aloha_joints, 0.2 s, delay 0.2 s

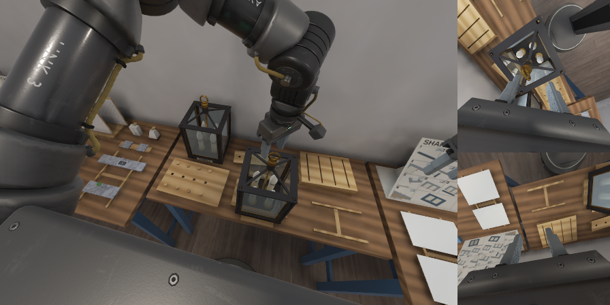R joints 130 54 -133 99 -77 20 -52, 491 -471 382, 0 0 -100, -1 100 0, 48. L joints 125 -7 -119 99 -52 29 -116, 462 -31 378, 1 0 -100, -73 68 0, 53. Torso joints 930. Base. Head 14 52. Camera 123 16 769, 60 15 -79, 25 -97 0
[2.177, -0.130, -2.075, 1.720, -0.905, 0.505, -2.025, 0.48, 2.265, 0.944, -2.330, 1.736, -1.344, 0.350, -0.901, 0.43, 0.930, 0.000, 0.000, 0.000, 0.249, 0.907]

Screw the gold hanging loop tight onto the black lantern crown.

[2.249, 0.061, -1.992, 2.112, -0.914, 0.399, -1.854, 0.48, 2.264, 0.948, -2.332, 1.730, -1.343, 0.352, -0.909, 0.43, 0.930, 0.000, 0.000, 0.000, 0.249, 0.907]
